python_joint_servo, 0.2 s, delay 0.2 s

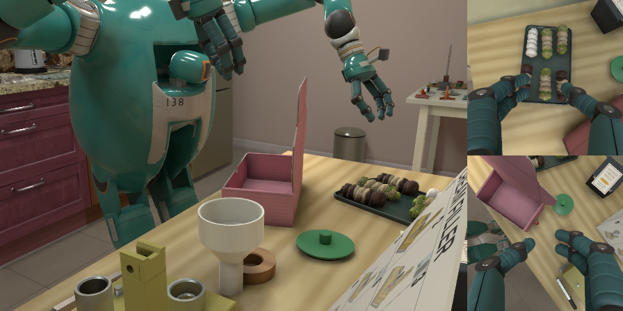R joints 78 69 -34 108 103 -93 81, 458 -182 335, 15 37 -92, 93 -38 0, 28, tips 0 -23 145, 12 22 146, -12 22 146. L joints 111 77 -106 116 -110 50 -24, 542 241 204, 52 -6 -85, -11 -99 0, 44, tips 0 31 145, 12 -30 146, -12 -30 146. Torso joints 472. Base. Camera 959 -701 403, -65 70 -30, 73 68 0
right.servo_j([1.367, 1.207, -0.587, 1.882, 1.797, -1.628, 1.412])
right.gripper.move(0.028)
right.move_thumb(0.000, -0.023, 0.145)
right.move_index(0.012, 0.022, 0.146)
right.move_middle(-0.012, 0.022, 0.146)
left.servo_j([1.945, 1.338, -1.845, 2.017, -1.916, 0.880, -0.411])
left.gripper.move(0.044)
left.move_thumb(0.000, 0.031, 0.145)
left.move_index(0.012, -0.030, 0.146)
left.move_middle(-0.012, -0.030, 0.146)
torso.move(0.472)
base.move(0.000, 0.000, 0.000)

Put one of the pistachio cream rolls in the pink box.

right.servo_j([1.372, 1.209, -0.584, 1.883, 1.799, -1.630, 1.414])
right.move_thumb(0.000, -0.024, 0.145)
left.servo_j([1.742, 1.222, -1.870, 1.970, -2.245, 0.798, -0.165])
left.move_thumb(0.000, 0.032, 0.145)
